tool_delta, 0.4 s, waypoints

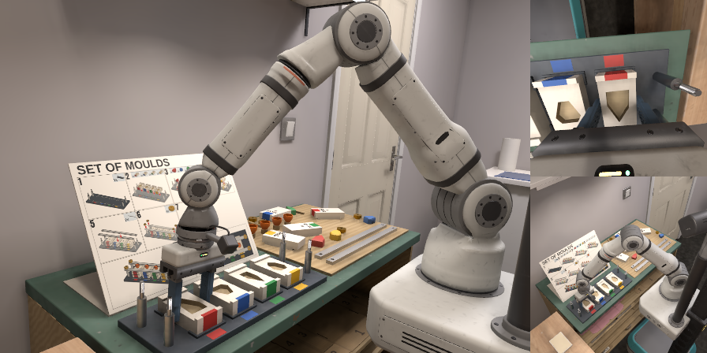R -113 372 655, -4 100 -6, -64 -7 -77, 59. Base. Camera 1286, 1 18 98, 100 -6 0

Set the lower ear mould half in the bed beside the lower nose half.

R500500501500500500515 B500500500
